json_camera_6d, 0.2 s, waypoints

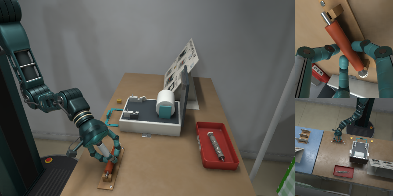R -117 202 701, 48 79 39, -34 -24 91, 21, tips 0 -16 150, 22 12 153, -13 8 149. Base. Camera 1353, 2 -87 -50
{"arm": {"position": [-0.117, 0.202, 0.701], "rotation": [-0.809, 0.567, -0.155, -0.343, -0.242, 0.907], "gripper": 0.021, "thumb": [0.000, -0.016, 0.150], "index": [0.022, 0.012, 0.153], "middle": [-0.013, 0.008, 0.149]}, "base": [0.000, 0.000, 0.000]}

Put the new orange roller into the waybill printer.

{"arm": {"position": [-0.117, 0.201, 0.701], "rotation": [-0.809, 0.567, -0.155, -0.343, -0.241, 0.908], "gripper": 0.005, "thumb": [0.000, -0.010, 0.147], "index": [0.004, 0.002, 0.144], "middle": [-0.004, 0.002, 0.145]}, "base": [0.000, 0.000, 0.000]}
